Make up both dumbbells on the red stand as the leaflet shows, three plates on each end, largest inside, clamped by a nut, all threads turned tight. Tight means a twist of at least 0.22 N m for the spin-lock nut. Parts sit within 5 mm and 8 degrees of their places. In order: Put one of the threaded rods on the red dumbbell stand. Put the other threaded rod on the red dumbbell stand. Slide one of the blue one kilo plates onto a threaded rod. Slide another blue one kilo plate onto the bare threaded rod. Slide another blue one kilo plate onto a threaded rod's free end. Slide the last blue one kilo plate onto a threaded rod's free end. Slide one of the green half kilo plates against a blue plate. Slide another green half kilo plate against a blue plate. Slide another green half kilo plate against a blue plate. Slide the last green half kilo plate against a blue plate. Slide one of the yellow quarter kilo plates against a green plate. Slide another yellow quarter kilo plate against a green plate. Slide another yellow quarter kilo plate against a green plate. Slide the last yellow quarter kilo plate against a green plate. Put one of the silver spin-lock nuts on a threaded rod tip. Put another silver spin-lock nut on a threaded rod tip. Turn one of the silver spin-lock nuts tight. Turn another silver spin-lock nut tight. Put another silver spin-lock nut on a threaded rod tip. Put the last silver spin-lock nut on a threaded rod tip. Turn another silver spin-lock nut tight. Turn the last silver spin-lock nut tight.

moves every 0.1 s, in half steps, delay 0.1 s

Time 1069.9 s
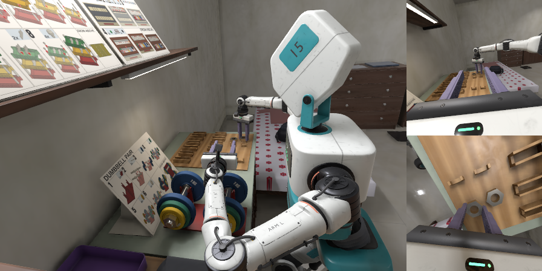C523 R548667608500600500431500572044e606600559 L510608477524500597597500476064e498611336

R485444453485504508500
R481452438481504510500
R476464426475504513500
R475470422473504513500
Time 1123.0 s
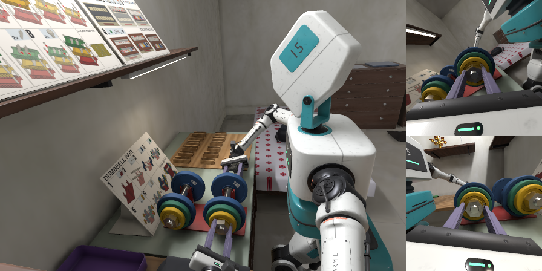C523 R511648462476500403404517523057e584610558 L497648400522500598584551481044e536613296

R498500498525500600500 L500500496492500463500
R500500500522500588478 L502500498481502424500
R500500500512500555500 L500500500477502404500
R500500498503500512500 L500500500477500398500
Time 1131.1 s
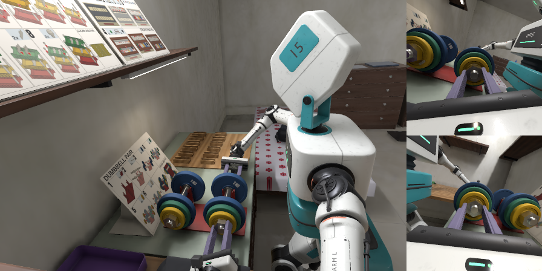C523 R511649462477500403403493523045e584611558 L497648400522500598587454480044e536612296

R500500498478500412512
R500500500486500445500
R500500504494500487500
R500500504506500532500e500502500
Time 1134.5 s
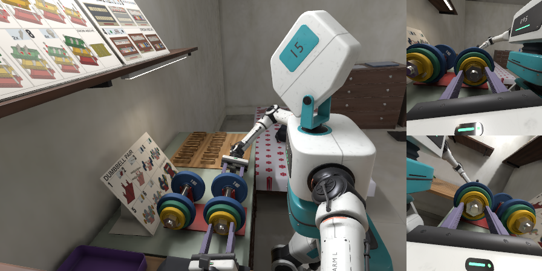C523 R511649463476500403405480523064e585611558 L497647399523500597595480478064e536612296

R511496541493500477500 L489498457507500523500
R511490541493500477500 L491490459507500525500
R507478527496500480500 L495478474504500520500
R511458513497500488500 L504458483503500512500
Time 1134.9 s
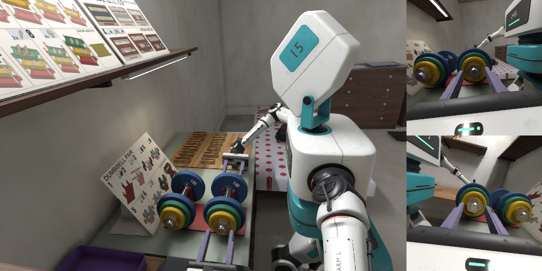C523 R513647471476500403403496524064e589609559 L495646391522500597597496478064e538610294

R523436507 L516436482
R535420506 L528420481
R541412504500498500500 L534410480
R536422502 L532422480
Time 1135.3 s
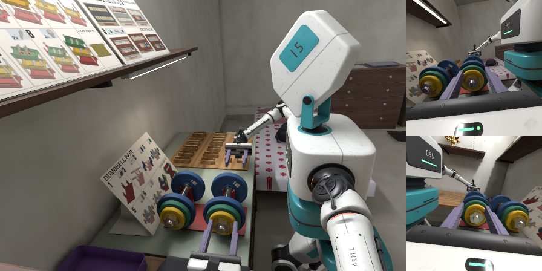C523 R519632473476500403403500524064e600604560 L499631387522500598598500478064e545603291

R526444501 L525444485
R514466500 L513466492
R506486501 L504486498
hold
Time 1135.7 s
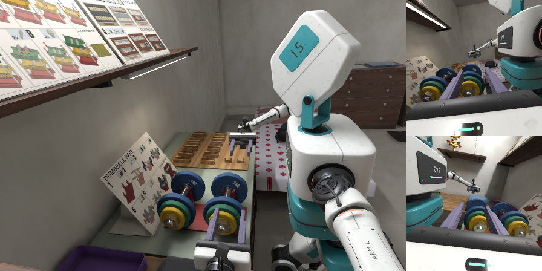C523 R524621473476500403403500524064e609602559 L504620385522500597597500478064e553596289

hold
hold
hold
hold
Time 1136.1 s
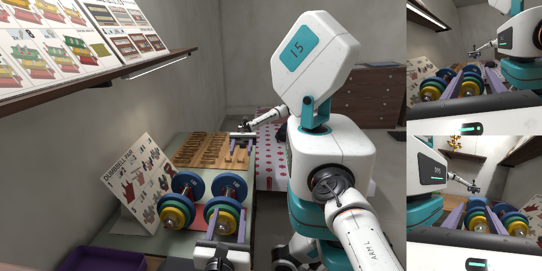C523 R524621473477500403403500523064e610602559 L504620385522500597597500478064e553596289

hold
hold
hold
hold
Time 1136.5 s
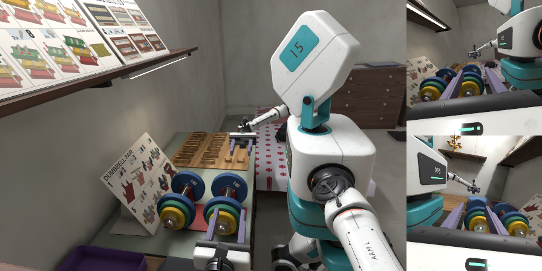C523 R524621473477500403403500523064e610602559 L504620385523500597597500477064e553596289

done
